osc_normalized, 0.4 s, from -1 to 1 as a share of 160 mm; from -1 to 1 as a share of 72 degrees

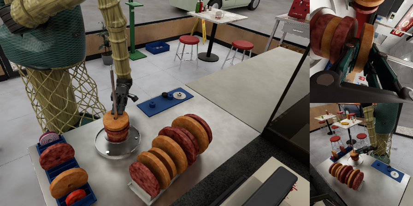R 664 -299 143, 40 -91 -14, 6 -13 99, 20. Camera 1090 -872 744, -31 73 -60, 90 42 5

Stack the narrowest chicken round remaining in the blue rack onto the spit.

[0.001, -0.002, 0.000, 0.002, 0.001, 0.000, 0.38]
